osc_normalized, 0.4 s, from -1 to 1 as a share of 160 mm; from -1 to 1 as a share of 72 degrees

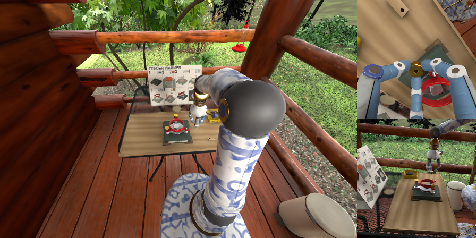R 447 -48 862, 1 -1 -100, -19 98 -1, 21, tips 0 -19 146, 16 9 146, -16 9 146. Camera 19 137 1379, 67 -12 -73, -18 -98 0

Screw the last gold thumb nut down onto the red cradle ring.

[0.009, 0.237, 0.053, -0.009, 0.005, 0.624, 0.91, 0.000, 0.000, 0.000, 0.000, 0.000, 0.000, 0.000, 0.000, 0.000]
